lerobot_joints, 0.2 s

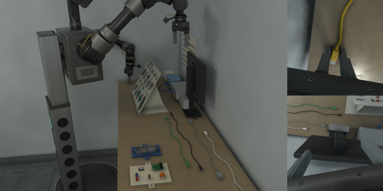R joints 139 20 -135 79 -77 49 137, 565 -284 455, 0 0 -100, 0 100 0, 110. L joints 86 43 -124 71 -61 6 -76, 530 482 14, -8 10 -99, -29 -96 -7, 20. Torso joints 729. Base. Camera -257 -1609 755, 37 85 -37, 91 -42 -4
{"right_j1.pos": 139.1, "right_j2.pos": 19.7, "right_j3.pos": -135.0, "right_j4.pos": 79.5, "right_j5.pos": -77.2, "right_j6.pos": 48.7, "right_j7.pos": 136.5, "right_grip.pos": 100, "left_j1.pos": 86.0, "left_j2.pos": 43.3, "left_j3.pos": -123.8, "left_j4.pos": 70.6, "left_j5.pos": -61.1, "left_j6.pos": 6.2, "left_j7.pos": -76.3, "left_grip.pos": 19, "t1.pos": 729.2, "forward.pos": 0.0, "left.pos": 0.0, "turn_left.pos": 0.0}

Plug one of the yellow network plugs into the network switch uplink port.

{"right_j1.pos": 139.1, "right_j2.pos": 19.7, "right_j3.pos": -135.0, "right_j4.pos": 79.4, "right_j5.pos": -77.2, "right_j6.pos": 48.7, "right_j7.pos": 136.5, "right_grip.pos": 100, "left_j1.pos": 86.0, "left_j2.pos": 43.2, "left_j3.pos": -123.8, "left_j4.pos": 70.6, "left_j5.pos": -61.1, "left_j6.pos": 6.2, "left_j7.pos": -76.3, "left_grip.pos": 0, "t1.pos": 729.2, "forward.pos": 0.0, "left.pos": 0.0, "turn_left.pos": 0.0}
